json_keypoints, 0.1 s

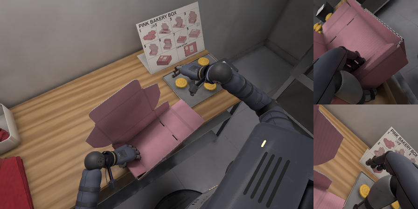R 520 -230 1054, 17 2 -99, 98 13 17, 96, tips 15 -12 123, 20 104 125, 4 106 126, -13 107 121, -28 104 102. L 415 114 824, 0 -8 -100, 2 100 -8, 37, tips 15 -21 124, 21 -78 125, 4 -68 125, -13 -71 122, -27 -78 109. Base. Camera 132 154 1728, 45 -29 -84, -54 -84 0
{"right": {"points": [500.4, -232.7, 1172.8, 463.5, -237.4, 1044.8, 576.9, -222.9, 1064.1], "thumb": [15.5, -12.1, 123.1], "index": [20.5, 103.6, 124.9], "middle": [4.1, 105.8, 125.8], "ring": [-12.8, 106.9, 121.4], "little": [-28.1, 104.4, 102.2]}, "left": {"points": [415.8, 122.7, 943.6, 415.8, 142.1, 821.8, 414.8, 85.1, 826.1], "thumb": [15.3, -20.8, 124.0], "index": [20.7, -77.8, 124.7], "middle": [3.6, -68.2, 125.1], "ring": [-12.8, -71.4, 121.9], "little": [-27.4, -78.4, 108.8]}, "base": [0.0, 0.0, 0.000]}

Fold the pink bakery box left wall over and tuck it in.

{"right": {"points": [500.3, -232.5, 1172.9, 463.4, -237.3, 1044.9, 576.8, -222.7, 1064.3], "thumb": [15.5, -11.4, 123.4], "index": [20.5, 105.5, 124.7], "middle": [4.4, 105.2, 125.6], "ring": [-12.8, 106.8, 121.4], "little": [-27.9, 104.5, 102.2]}, "left": {"points": [415.1, 104.2, 943.0, 415.9, 139.6, 824.5, 414.9, 80.1, 821.7], "thumb": [14.7, -21.5, 123.7], "index": [20.7, -80.1, 124.7], "middle": [3.6, -70.7, 124.9], "ring": [-12.8, -73.8, 121.8], "little": [-27.4, -82.4, 108.8]}, "base": [0.2, 0.0, 0.000]}
